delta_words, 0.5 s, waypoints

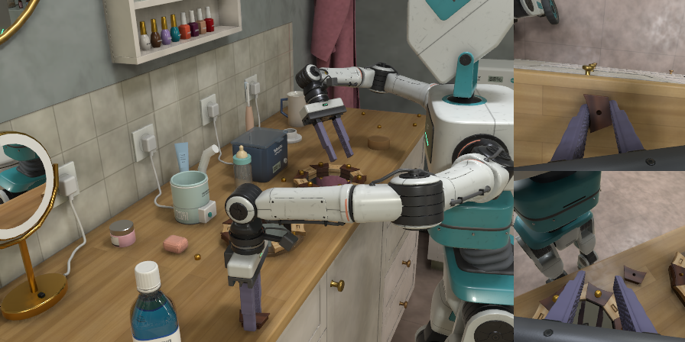R 214 582 1455, 31 76 -57, -88 0 -47, 47. L -43 702 890, 0 100 0, -25 0 -97, 33. Base. Camera 715, -2 39 92, 100 5 0

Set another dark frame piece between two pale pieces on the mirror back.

R right 0 L right 2 up 25 away 6 cw 1 close 8 B500500500
